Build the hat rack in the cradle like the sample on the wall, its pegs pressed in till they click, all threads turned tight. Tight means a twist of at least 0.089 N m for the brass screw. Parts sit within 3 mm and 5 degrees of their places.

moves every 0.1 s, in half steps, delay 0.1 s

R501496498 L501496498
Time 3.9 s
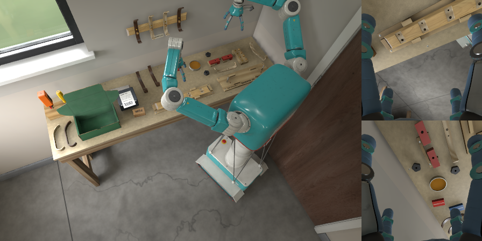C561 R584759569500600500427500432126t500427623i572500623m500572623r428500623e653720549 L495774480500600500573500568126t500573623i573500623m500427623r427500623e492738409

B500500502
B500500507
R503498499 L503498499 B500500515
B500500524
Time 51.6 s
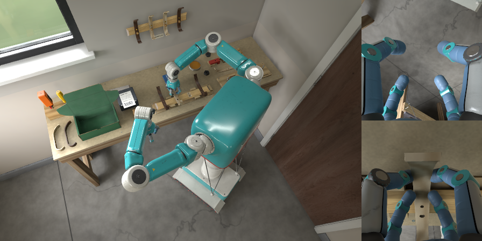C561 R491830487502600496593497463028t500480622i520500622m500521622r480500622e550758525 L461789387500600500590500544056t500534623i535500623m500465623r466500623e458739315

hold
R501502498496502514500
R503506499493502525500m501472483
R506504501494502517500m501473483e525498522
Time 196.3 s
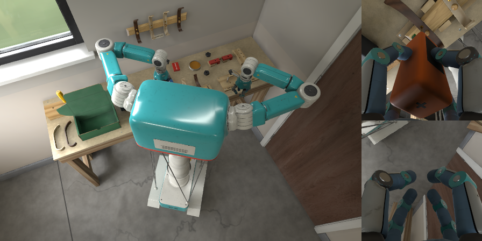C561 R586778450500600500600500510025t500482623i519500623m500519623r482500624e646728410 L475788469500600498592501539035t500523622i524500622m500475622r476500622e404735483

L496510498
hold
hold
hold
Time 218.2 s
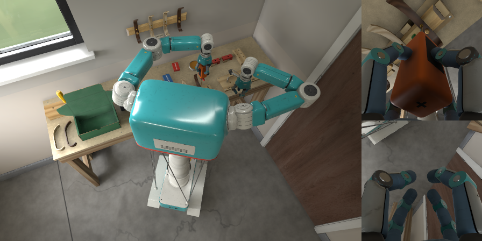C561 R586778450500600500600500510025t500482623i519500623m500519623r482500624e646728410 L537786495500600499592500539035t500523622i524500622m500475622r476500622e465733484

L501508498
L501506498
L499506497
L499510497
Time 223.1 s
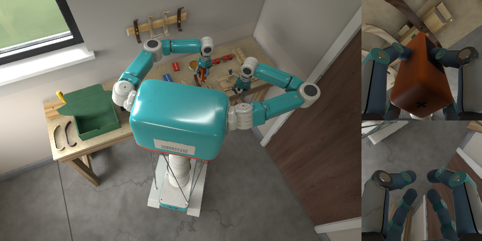C561 R586778450500600500600500510025t500482623i519500623m500519623r482500624e646728410 L537790495500600499589500546035t500523622i524500622m500475622r476500622e465735484

L499496497500484500500
L501492498
L499484497
L499462497
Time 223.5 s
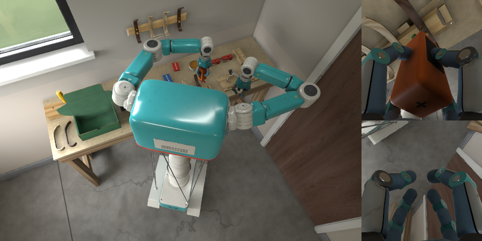C561 R586778450500600500600500510025t500482623i519500623m500519623r482500624e646728410 L537790495500600499584501554035t500523622i524500622m500475622r476500622e465735484

L495442498
L476436496
L453442492
L422452489
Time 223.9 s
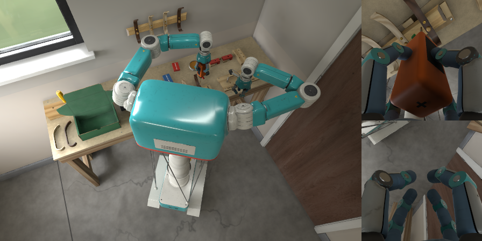C561 R586778450500600500600500510025t500482623i519500623m500519623r482500624e646728410 L534779495500600499584500554035t500523622i524500622m500475622r476500622e463730485

L395460486500502500500
L380466484
L377466482500502500500
L377466482502502501500
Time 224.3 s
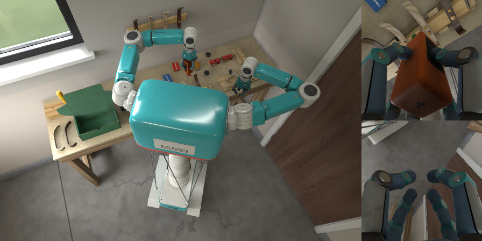C561 R586778450500600500600500510025t500482623i519500623m500519623r482500624e646728410 L511771492501600499585500553035t500523622i524500622m500475622r476500622e442727490

L377466482501504503500
L376466484
L375468486
L374470487498502499500
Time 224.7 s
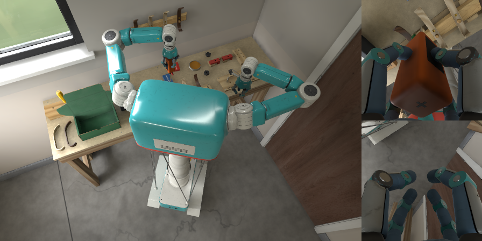C561 R586778450500600500600500510025t500482623i519500623m500519623r482500624e646728410 L484765489500600500586500552035t500523622i524500622m500475622r476500622e416723487

L374470487
L374470487499502502500
L374470487499504502500
L376470488
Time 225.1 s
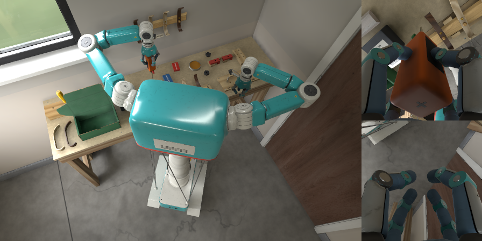C561 R586778450500600500600500510025t500482623i519500623m500519623r482500624e646728410 L456759487500600500586500550035t500523622i524500622m500475622r476500622e390720474

L375468490500502500500
L375466490
L377466491499502502500
L377466491499504502500
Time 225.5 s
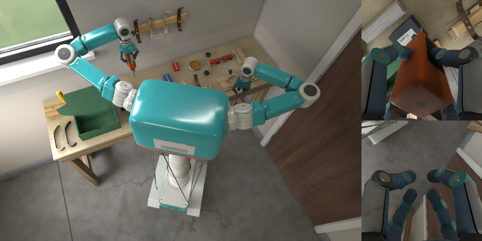C561 R586778450500600500600500510025t500482623i519500623m500519623r482500624e646728410 L429753485501600500587500549035t500523622i524500622m500475622r476500622e370714451

L375466490
L375468486500502500500
L376470479500502500500
L377472476502504501500e504468408
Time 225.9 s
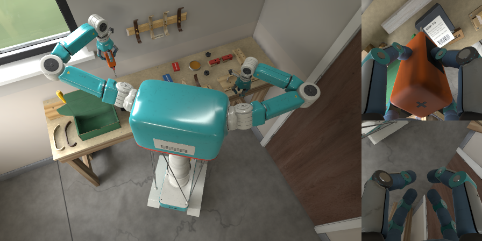C561 R586778450500600500600500510025t500482623i519500623m500519623r482500624e646728410 L402747483500600499588500547035t500523622i524500622m500475622r476500622e363704426

L376472473
L378476469499504502500
L378478463499504502500
L380480459500504500500
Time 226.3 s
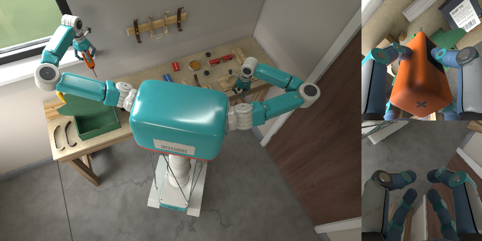C561 R586778450500600500600500510025t500482623i519500623m500519623r482500624e646728410 L375742478500600499589500545035t500523622i524500622m500475622r476500622e365698408

L381482458500504500500
L384486455499504502500
L385488453499504502500
L390490453
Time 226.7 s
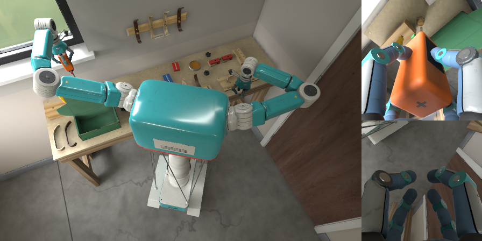C561 R586778450500600500600500510025t500482623i519500623m500519623r482500624e646728410 L346739467500600499591500543035t500523622i524500622m500475622r476500622e367696399

L390492451499502502500
L393496450497504501500
L394498448e487516518
L396504449
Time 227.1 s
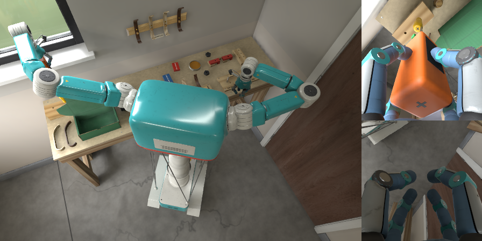C561 R586778450500600500600500510025t500482623i519500623m500519623r482500624e646728410 L325739458500600498591500541035t500523622i524500622m500475622r476500622e367697399

L401512451499502502500
L427536463
L455560478499502502500
L481574489
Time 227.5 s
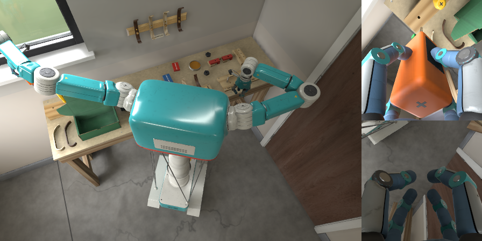C561 R586778450500600500600500510025t500482623i519500623m500519623r482500624e646727410 L305748448500600498592501540035t500523622i524500622m500475622r476500622e363702406

L494580495
L501582498
L502580501
L502568501
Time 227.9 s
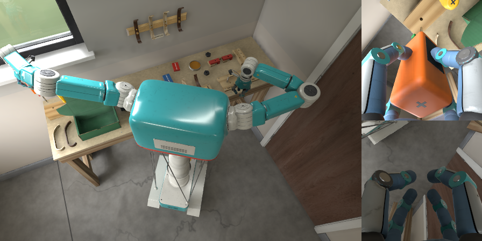C561 R586778450500600500600500510025t500482623i519500623m500519623r482500624e646727410 L305766448500600498592501540035t500523622i524500622m500475622r476500622e362704405

L501554498
L501530498
hold
hold
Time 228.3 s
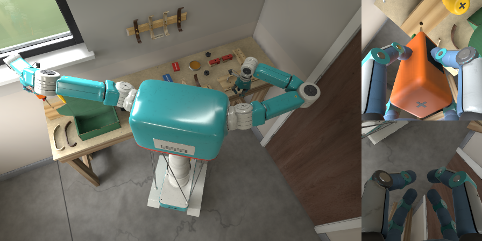C561 R586778450501600500600499510025t500482623i519500623m500519623r482500624e646727410 L305775448500600498592501540035t500523622i524500622m500475622r476500622e362705406

hold
hold
L502512501
L502528501
L502532501
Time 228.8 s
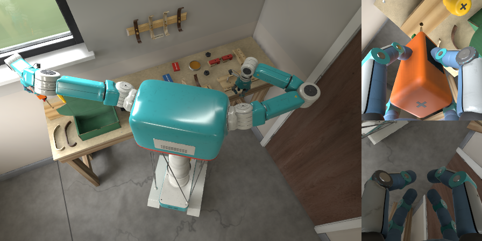C561 R586778450501600500600499510025t500482623i519500623m500519623r482500624e646727410 L305778448499600498592502540035t500523622i524500622m500475622r476500622e362706407

L502524501
L501510498
hold
hold
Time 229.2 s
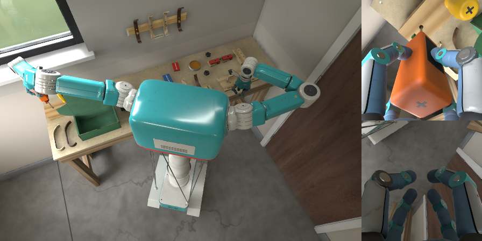C561 R586778450501600500600499510025t500482623i519500623m500519623r482500624e646727410 L305782448500600498592501539035t500523622i524500622m500475622r476500622e361706408

hold
L500518500e497512503
L501540498
L503558499
L498578499499502497500
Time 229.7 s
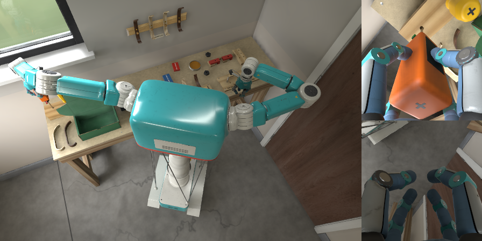C561 R587779450500600500600500510025t500482623i519500623m500519623r482500624e646728410 L306783448498600499591502540034t500523622i524500622m500476622r476500622e361708409

L486506502499500497500
hold
L504474495
L505490498501500503500
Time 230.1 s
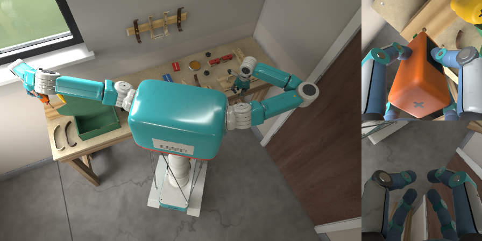C561 R585778450501600500600499510025t500482623i519500623m500519623r482500624e646728410 L303785449500600499591500541035t500523622i524500622m500475622r476500622e361708409

hold
hold
L503492499501498503500
L503488499501494503500
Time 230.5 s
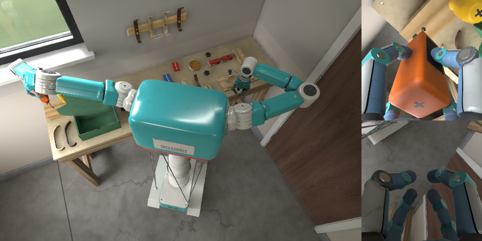C561 R585778450501600500600499510025t500482623i519500623m500519623r482500624e646728410 L304785449500600499591501541035t500523622i524500622m500475622r476500622e361708409

L498488499500490500500
L496488498500486500500
L500488500502488501500
L501488498501492503500
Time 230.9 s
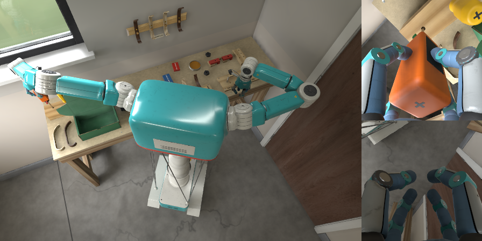C561 R586778450501600500600499510025t500482623i519500623m500519623r482500624e646728410 L304783449499600499588501547035t500523622i524500622m500475622r476500622e361707409

hold
hold
hold
hold
L503496499
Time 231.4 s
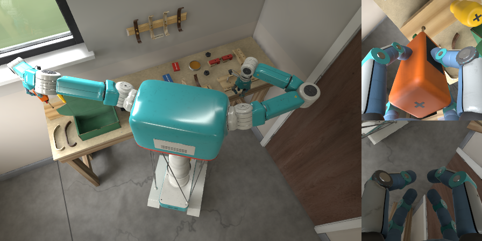C561 R586778450501600500600499510025t500482623i519500623m500519623r482500624e646728410 L304782448499600499587501550035t500523622i524500622m500475622r476500622e361707408

L505496498
hold
hold
hold
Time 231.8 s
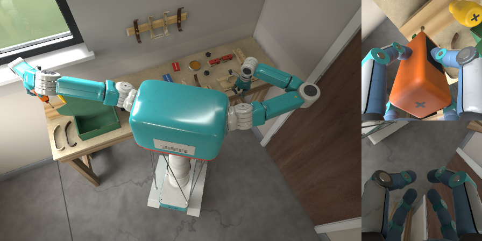C561 R586778450501600500600499510025t500482623i519500623m500519623r482500624e646728410 L305782448498600499587502550035t500523622i524500622m500475622r476500622e361707407

L503496499
L503498499
L503500499
L501502498
L501502498
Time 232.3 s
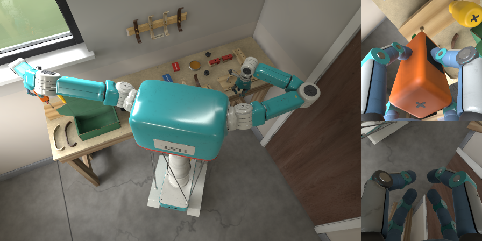C561 R586778450501600500600499510025t500482623i519500623m500519623r482500624e646728410 L305783448498600499587502550035t500523622i524500622m500475622r476500622e361706407

L500502500
L500504500
L501504498
L501504498
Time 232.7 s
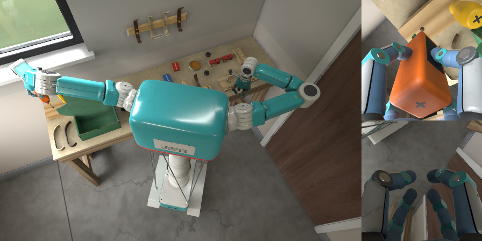C561 R586778450501600500600499510025t500482623i519500623m500519623r482500624e646728410 L305784448498600499587502550035t500523622i524500622m500475622r476500622e361707408

L501502498
hold
hold
hold
L500504500
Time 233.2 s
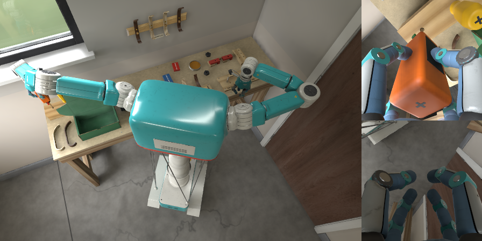C561 R586778450501600500600499510025t500482623i519500623m500519623r482500624e646728410 L305786448498600499587502550035t500523622i524500622m500475622r476500622e361707408

L498510499
L498512499t500465475i454500458m500547457r546500458
L500514500
L500514500
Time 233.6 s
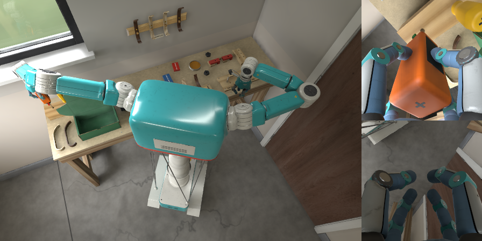C561 R586778450501600500600499510025t500482623i519500623m500519623r482500624e646728410 L305788448498600499587502550035t500523622i524500622m500475622r476500622e361708409

L501514498
L501512498
L501514498
L500512500
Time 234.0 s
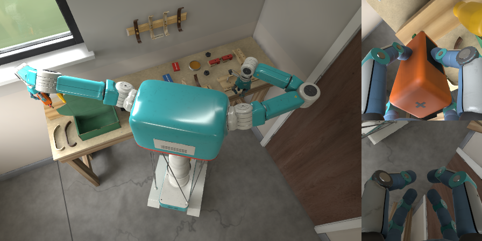C561 R586778450501600500600499510025t500482623i519500623m500519623r482500624e646728410 L305792448498600499587502550035t500523622i524500622m500475622r476500622e361709411

L500510500
L500506500
L501504498
L501502498
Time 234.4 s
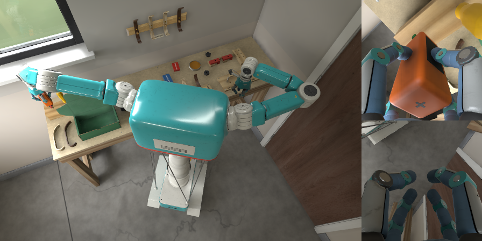C561 R586778450501600500600499510025t500482623i519500623m500519623r482500624e646728410 L305795448498600499587502550035t500523622i524500622m500475622r476500622e360709412

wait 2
L500498500t500480490i471500484m500530483r529500484
Lt500499500i499500500m500501500r501500500
Lt500501500i501500500m500499500r499500500
Lt500502500i502500500m500498500r498500500
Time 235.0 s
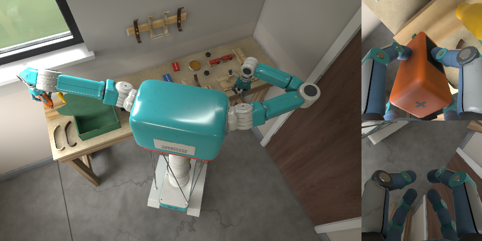C561 R586778450500600500600500510025t500482623i519500623m500519623r482500624e646728410 L305796448498600499587502550037t500524622i525500623m500475623r475500623e360709413

Lt500503500i502500500m500498500r498500500
Lt500508500i508500500m500492500r492500500
Lt500509500i509500500m500491500r491500500
Lt500506500i507500500m500494500r493500500
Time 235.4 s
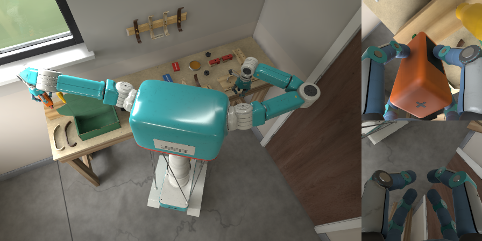C561 R586778450500600500600500510025t500482623i519500623m500519623r482500624e646728410 L305796448498600499587502550045t500529623i529500623m500471623r471500623e360709413

Li503500500
hold
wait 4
L498496499
hold
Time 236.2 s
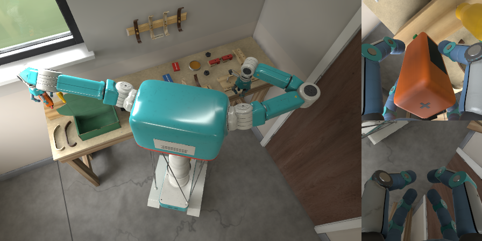C561 R586778450500600500600500510025t500482623i519500623m500519623r482500624e646728410 L305796448498600499587502550057t500535623i535500623m500465623r464500623e360709413

L500480500
L501454498
L502428496
L501414498
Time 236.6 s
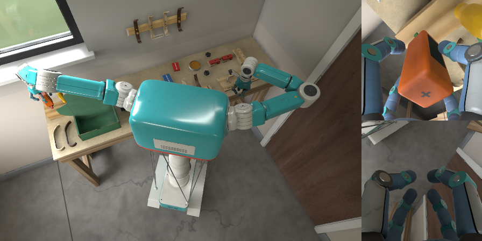C561 R586778450501600500600499510025t500482623i519500623m500519623r482500624e646728410 L305791448498600500587502550057t500535623i535500623m500465623r464500623e361708411

L497414488499498497500e507488470
L491420465
L491440448501500498500
L491470441
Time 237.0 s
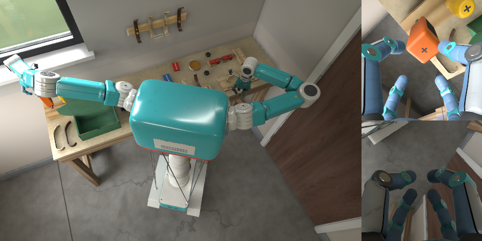C561 R586778450501600500600499510025t500482623i519500623m500519623r482500624e646728410 L304773445499600499586501551057t500535623i535500623m500465623r464500623e362705404

L492490455499500497500
L495498478
hold
hold
